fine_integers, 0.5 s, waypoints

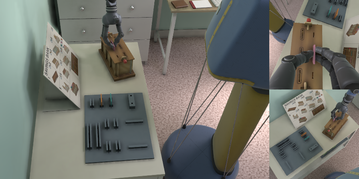R 665 -147 961, -11 40 -91, 89 44 9, 1, tips 0 -12 176, 15 12 178, -15 12 178. Camera 466 1281 2110, 3 -69 -73, -99 -10 6
66534,-14690,96124,-14556,-23989,-4134,146,0,-1238,17617,1517,1160,17789,-1517,1156,17776

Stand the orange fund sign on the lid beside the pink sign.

66528,-14650,96051,-14556,-23985,-4139,1366,0,-1907,17610,1517,1725,17779,-1517,1721,17766
